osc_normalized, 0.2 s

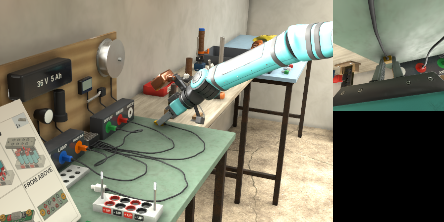R 704 -321 18, 70 -12 -71, 17 99 0, 20. Camera 242 1153 587, 28 -90 -33, -95 -30 3

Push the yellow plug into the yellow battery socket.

[0.000, 0.000, 0.000, 0.000, 0.000, 0.000, 1.00]
